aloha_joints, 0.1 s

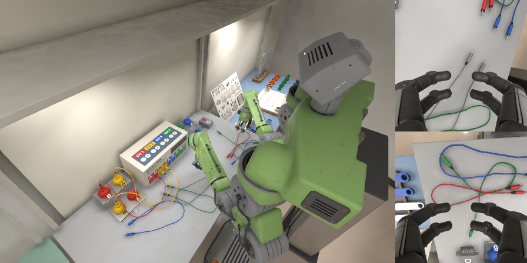R joints 42 -26 78 59 58 -145 -73, 362 -450 100, 0 0 -100, 2 100 0, 33, tips 19 -25 131, 18 24 130, -18 24 130, -18 -24 130. L joints -32 -30 88 44 57 -123 89, 385 -62 79, -9 -23 -97, -97 -20 14, 34, tips 18 25 131, 18 -25 130, -18 -25 131, -18 24 131. Torso joints 716. Base. Camera 59 535 977, 41 -61 -68, -82 -58 3
[-0.556, -0.525, 1.529, 0.772, 0.987, -2.141, 1.555, 0.27, 0.018, 0.025, 0.131, 0.018, -0.025, 0.130, -0.018, -0.025, 0.131, -0.018, 0.024, 0.131, 0.734, -0.459, 1.362, 1.036, 1.006, -2.524, -1.277, 0.26, 0.019, -0.025, 0.131, 0.018, 0.024, 0.130, -0.018, 0.024, 0.130, -0.018, -0.024, 0.130, 0.716, 0.000, 0.000, 0.000]

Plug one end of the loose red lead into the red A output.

[-0.741, -0.306, 1.437, 0.620, 0.891, -2.132, 1.611, 0.26, 0.018, 0.025, 0.131, 0.018, -0.025, 0.131, -0.018, -0.025, 0.131, -0.018, 0.025, 0.130, 0.735, -0.459, 1.363, 1.036, 1.007, -2.524, -1.277, 0.26, 0.019, -0.025, 0.131, 0.018, 0.024, 0.130, -0.018, 0.024, 0.130, -0.018, -0.024, 0.130, 0.716, 0.000, 0.000, 0.000]
